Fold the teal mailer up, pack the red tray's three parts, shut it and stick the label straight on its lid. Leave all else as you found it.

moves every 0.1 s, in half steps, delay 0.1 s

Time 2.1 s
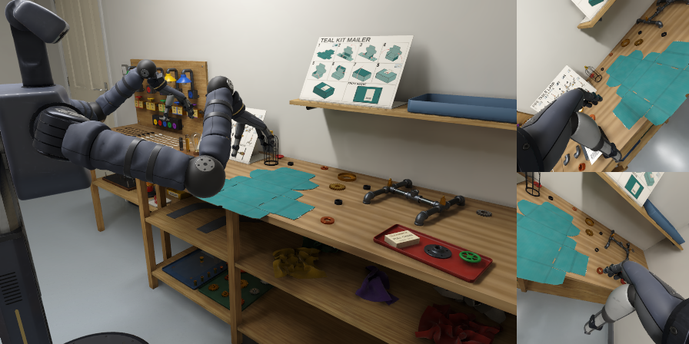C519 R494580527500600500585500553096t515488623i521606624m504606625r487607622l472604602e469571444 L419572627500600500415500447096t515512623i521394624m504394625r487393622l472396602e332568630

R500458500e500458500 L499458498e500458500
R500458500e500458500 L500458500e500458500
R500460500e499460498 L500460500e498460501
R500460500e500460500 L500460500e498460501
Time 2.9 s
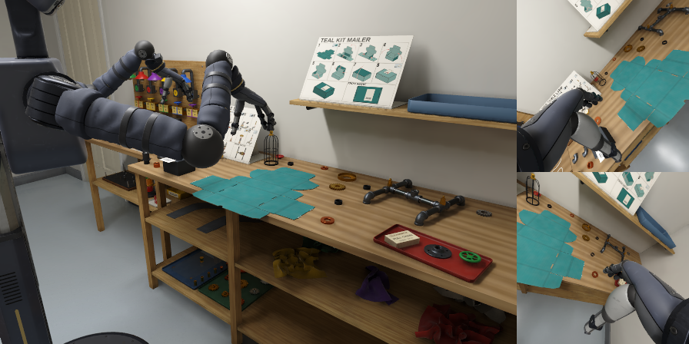C519 R494562527500600500585500553096t515488623i521606624m504606625r487607622l472604602e469554443 L419554627500600500415500447096t515512623i521394624m504394625r487393622l472396602e332550630

R500494500
hold
hold
hold
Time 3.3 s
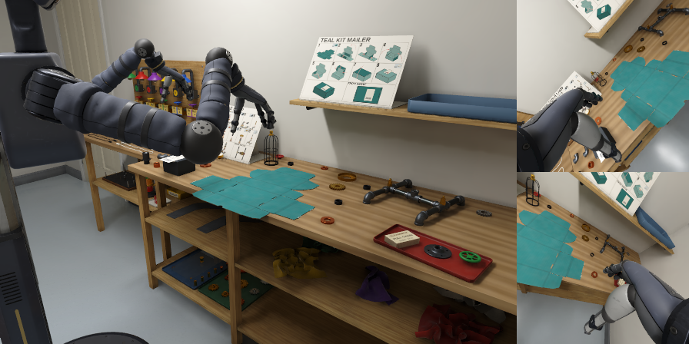C519 R494561527500600500585500553096t515488623i521606624m504606625r487607622l472604602e469551443 L419554627500600500415500447096t515512623i521394624m504394625r487393622l472396602e331548630

L499498498
B501500498
B507500489
R500500500 B516500476
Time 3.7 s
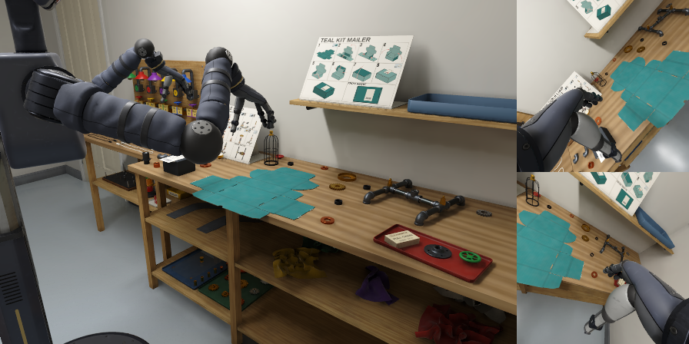C519 R494561527500600500585500553096t515488623i521606624m504606625r487607622l472604602e469551443 L419553627500600500415500447096t515512623i521394624m504394625r487393622l472396602e332548630

L506502500 B525499461
R510506499 L513504501 B533498448
R509504495 L512502499 B539498437
B544497432
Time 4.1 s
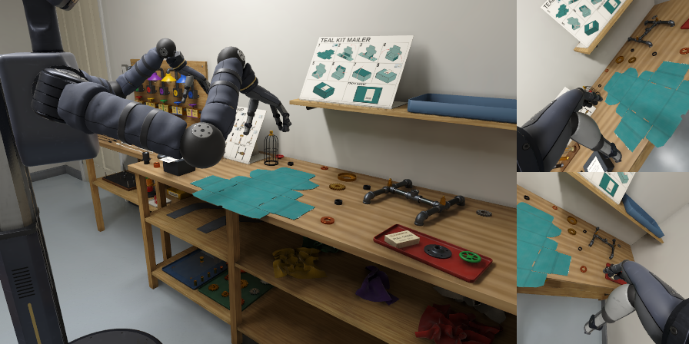C519 R505561516500600500590500544096t515488623i521606624m504606625r487607622l472604602e471551435 L441553623501600500410500456096t515512623i521394624m504394625r487393622l472396602e354548635

B547497427
L499498496 B549497425
B548497426
B545497429
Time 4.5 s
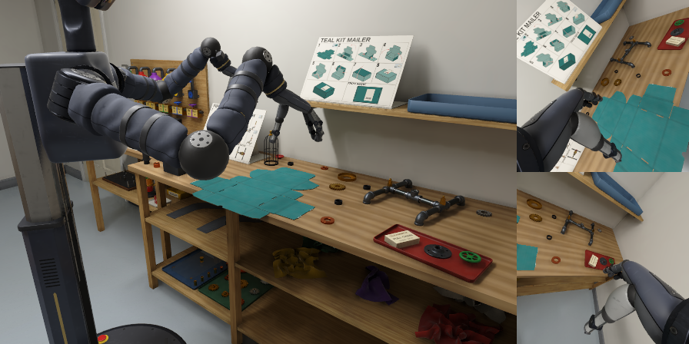C519 R526561486500600500598500521096t515488623i521606624m504606625r487607622l472604602e474551418 L490553606500600500402500479096t515512623i521394624m504394625r487393622l472396602e402548638

L499498498 B540497437
B534498448
B526499461
R495496504 L493498504 B517499474
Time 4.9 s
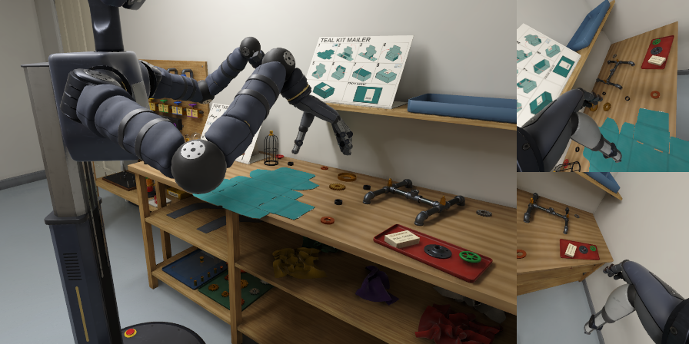C519 R537561461500600500600500504096t515488623i521606624m504606625r487607622l472604602e473551403 L523553585500600500400500496096t515512623i521394624m504394625r487393622l472396602e445548633

R495496505 L493498506 B508499487
R495496505 L491498507 B502499501
B500499514
B499499525
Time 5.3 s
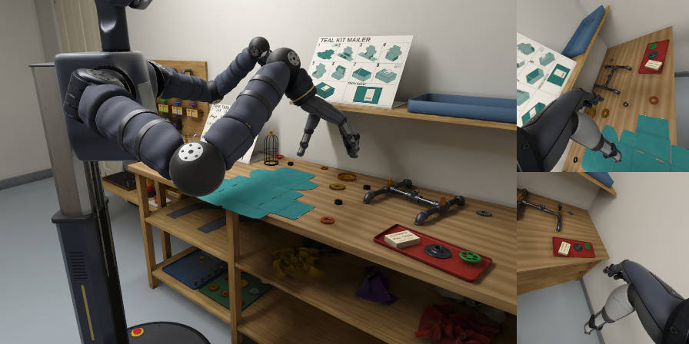C519 R539561458500600500600500501096t515488623i521606624m504606625r487607622l472604602e473551399 L527553583500600500400500499096t515512623i521394624m504394625r487393622l472396602e455548631

R501500504 B499499536
B499499546
R501500504 L499500502 B499499556
L497498503 B499499564
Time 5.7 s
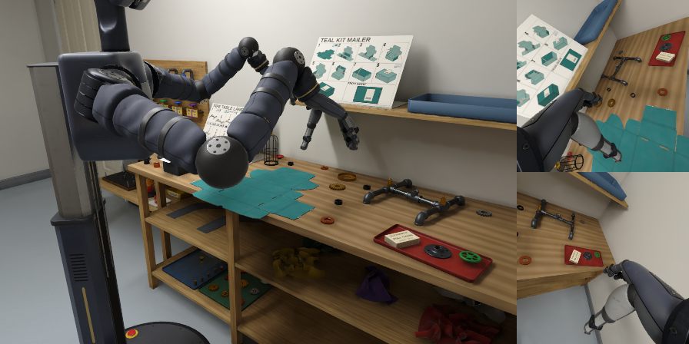C519 R543561475500600500599500512096t515488623i521606624m504606625r487607622l472604602e483551408 L517553597500600500401500488096t515512623i521394624m504394625r487393622l472396602e442548636

R497498503 B499499570
B499499574
L499500502 B499499578
B499499580
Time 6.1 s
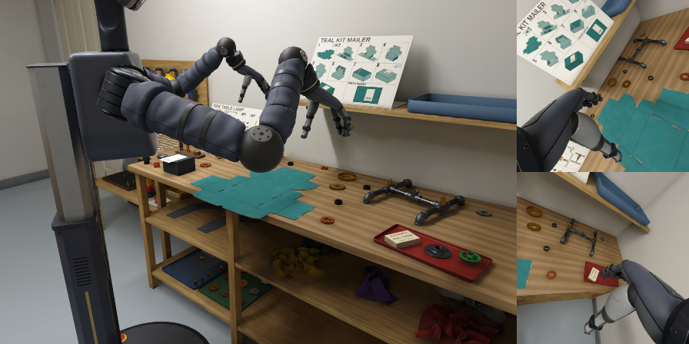C519 R546561508500600500594500533096t515488623i521606624m504606625r487607622l472604602e500551428 L494553622500600500406500467096t515512623i521394624m504394625r487393622l472396602e414548643

B499499581
R498498501 B499499579
B499499575
B499499570
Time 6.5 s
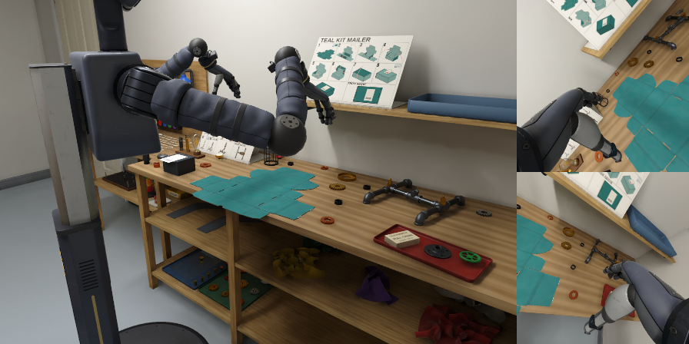C519 R540561543500600500584500554096t515488623i521606624m504606625r487607622l472604602e515551455 L463553642500600500416500446096t515512623i521394624m504394625r487393622l472396602e380548644

R501500498 B499499564
B499499557
L501500498 B500499548
R501500498 L503500497 B500499537
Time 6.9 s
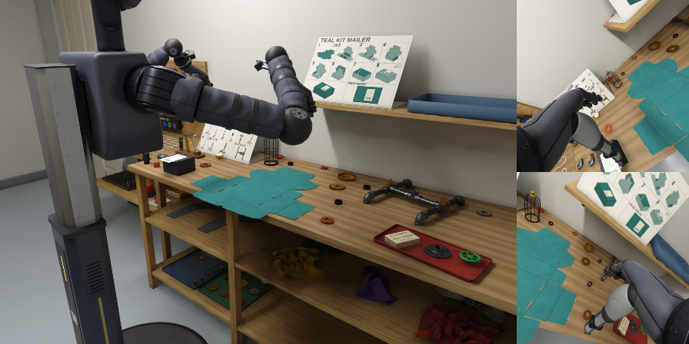C519 R531561569500600500573500569096t515488623i521606624m504606625r487607622l472604602e522551480 L437553652500600500427500431096t515512623i521394624m504394625r487393622l472396602e353548638

B500499527
R503500497 B500499516
R503500495 L503498497
hold
